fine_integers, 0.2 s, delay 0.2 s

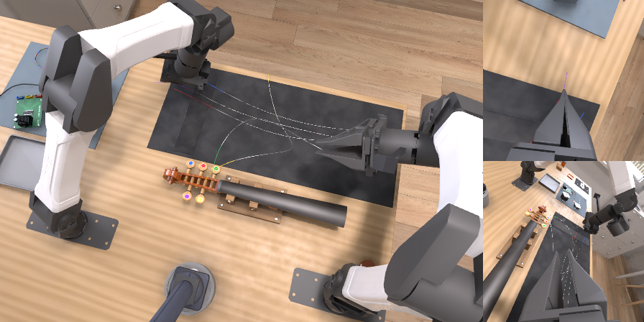R 289 -181 205, 5 91 -42, 72 26 65, 16. L 442 206 41, 2 34 -94, 99 14 7, 0. Camera 45 -99 758, 32 9 -94, 25 -97 0
28928,-18066,20523,-9590,-21672,-14154,1555,44231,20551,4087,-18902,-22008,-4005,0

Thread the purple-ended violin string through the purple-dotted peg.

28932,-18066,20521,-9594,-21674,-14153,1555,44257,20528,4414,-18895,-22126,-4053,0
